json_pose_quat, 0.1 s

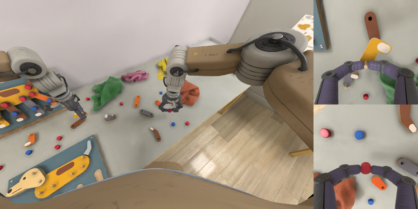R 417 -70 60, 1 0 -100, -8 100 0, 16, tips 0 -16 129, 0 16 130. L 388 394 68, 1 1 -100, 78 62 1, 3, tips 0 11 129, 0 -9 130. Base. Head 0 53. Camera 98 2 552, 59 0 -81, 0 -100 0
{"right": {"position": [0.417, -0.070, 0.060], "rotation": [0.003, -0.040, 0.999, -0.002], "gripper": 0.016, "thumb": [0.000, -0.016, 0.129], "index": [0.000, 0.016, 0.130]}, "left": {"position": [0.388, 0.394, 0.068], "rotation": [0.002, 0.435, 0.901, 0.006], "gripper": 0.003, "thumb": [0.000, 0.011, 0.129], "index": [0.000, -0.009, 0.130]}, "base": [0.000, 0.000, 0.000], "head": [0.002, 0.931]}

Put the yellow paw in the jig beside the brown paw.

{"right": {"position": [0.375, -0.048, 0.058], "rotation": [0.000, -0.040, 0.999, -0.001], "gripper": 0.001, "thumb": [0.000, -0.011, 0.126], "index": [0.000, 0.006, 0.125]}, "left": {"position": [0.358, 0.332, 0.067], "rotation": [0.002, 0.268, 0.964, 0.002], "gripper": 0.000, "thumb": [0.000, -0.001, 0.121], "index": [0.000, 0.011, 0.117]}, "base": [0.000, 0.000, -0.001], "head": [0.004, 0.931]}
